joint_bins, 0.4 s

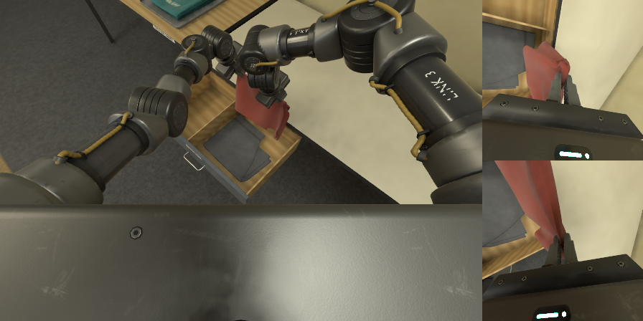R joints 87 -2 -121 70 -74 -19 120, 621 -134 341, 36 -35 -87, 62 -60 50, 7. L joints 56 -12 -7 31 -27 -59 86, 749 0 340, 36 -35 -87, 62 -60 50, 7. Torso joints 882. Base. Head 0 66. Camera 110 0 934, 41 0 -91, 0 -100 0

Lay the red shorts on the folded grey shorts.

128 128 129 128 127 127 128 16 128 128 128 127 129 129 127 13 100 128 128 128 128 128
